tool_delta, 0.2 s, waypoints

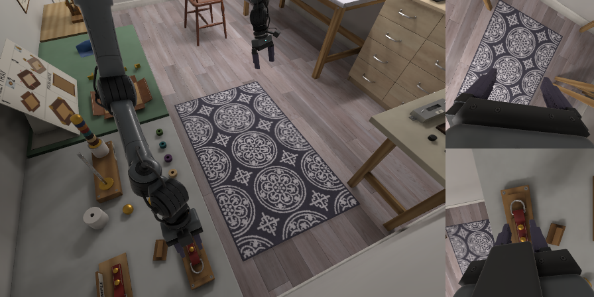R -103 677 153, 13 94 -30, -92 0 -40, 41. L 204 667 1037, 22 93 -30, -78 -2 -63, 94. Camera 741, -1 80 59, 100 2 0

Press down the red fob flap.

R490500463500500500520 L499500500
